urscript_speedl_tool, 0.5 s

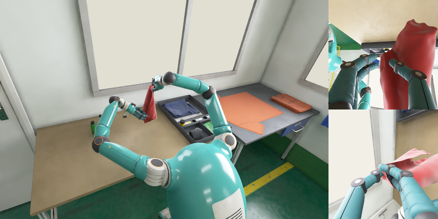R -35 539 1100, -41 58 70, 29 81 -51, 0, tips 0 -4 146, 12 -2 144, -12 6 148. L -82 726 1007, 78 58 24, -29 0 96, 26, tips 0 22 146, 12 -22 147, -12 -21 146. Base. Camera 1727, 5 55 83, 100 -8 0

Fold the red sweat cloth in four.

speedl(in_tool([0.000, 0.000, 0.000, 0.00, 0.00, 0.00]), a=5) # right
rq_move(255) # right
set_thumb([0.000, 0.000, 0.000]) # right
set_index([0.000, 0.000, 0.000]) # right
set_middle([0.000, 0.000, 0.000]) # right
speedl(in_tool([-0.026, 0.001, 0.037, 0.01, 0.00, 0.00]), a=5) # left
rq_move(202) # left
set_thumb([0.000, 0.000, 0.000]) # left
set_index([0.000, 0.000, 0.000]) # left
set_middle([0.000, 0.000, 0.000]) # left
set_base([0.000, 0.000, 0.000])
